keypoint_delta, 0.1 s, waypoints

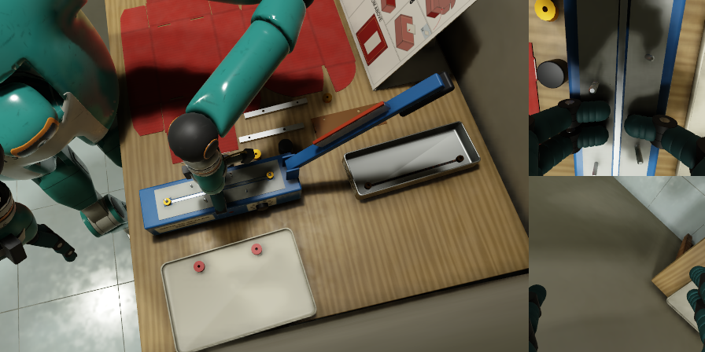R -360 544 50, -23 88 -42, 52 48 71, 126, tips 0 -75 146, 12 74 147, -12 74 147. L -127 757 252, 0 100 0, 24 -1 -97, 11, tips 0 15 129, 12 -13 130, -12 -14 130. Base. Camera 829, -4 94 34, 100 5 0

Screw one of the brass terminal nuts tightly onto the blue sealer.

R499501499 L500474500502499495499499504t500500500i500500500m500500500 B500500500
